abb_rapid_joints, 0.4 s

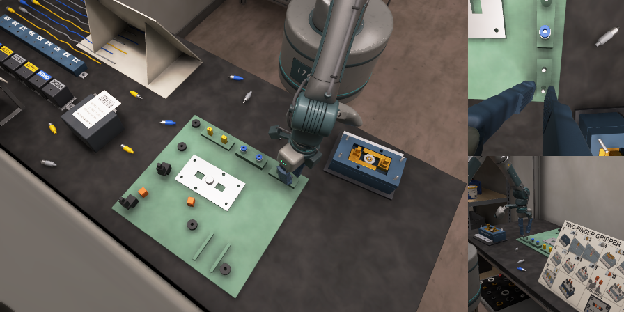R joints -13 38 106 -1 36 -59, 554 122 55, 1 -1 -100, -96 29 -1, 20. Torso joints 220. Base. Camera 948 195 810, -41 -27 -87, -53 85 -1
MoveAbsJ [-13.4,37.7,105.8,-1.1,36.1,-59.1], vmax, fine, tool0;
g_MoveTo 20.2;
Set_torso [219.9];
Set_base [0.0,0.0,0.0];

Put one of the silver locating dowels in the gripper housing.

MoveAbsJ [-13.6,39.7,105.8,-1.1,34.0,-58.8], vmax, fine, tool0;
g_MoveTo 16.0;
